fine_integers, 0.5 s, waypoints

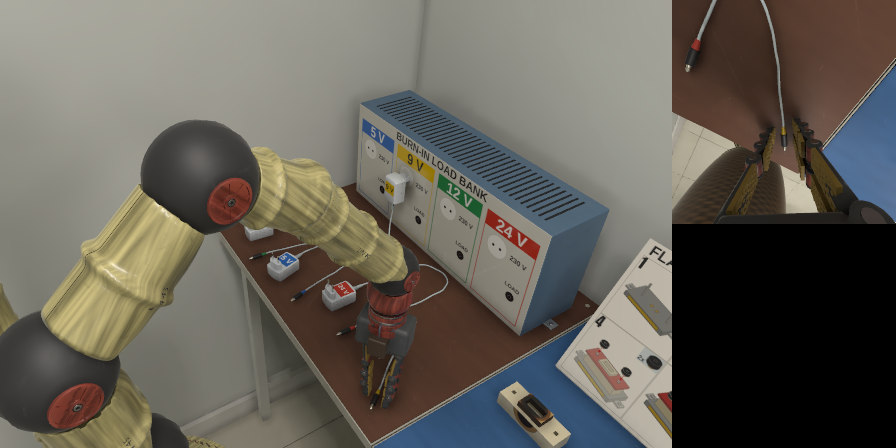R 450 -15 22, -8 -4 -100, 42 -91 1, 28. Base. Camera -22 -417 883, 53 59 -62, 75 -66 1
44980,-1531,2184,30428,6608,-1284,2794,0,0,0

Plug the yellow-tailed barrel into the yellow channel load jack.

44969,-1479,1715,30477,6691,-1268,3,10,4,-3
